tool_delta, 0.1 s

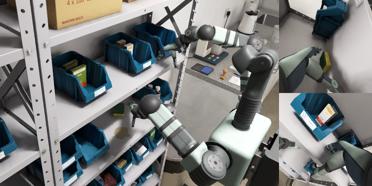R 195 628 1195, 0 100 0, -79 0 61, 81, tips 13 -10 103, 18 89 104, 3 90 105, -11 90 102. L 45 967 1174, -31 93 21, 11 26 -96, 81, tips 13 31 89, 18 -110 89, 4 -111 91, -11 -111 87. Camera 1012, 5 57 82, 100 -9 0

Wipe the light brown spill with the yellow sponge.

R500500500 L494476512506491508500t500500500i500500501m500500500r500500500
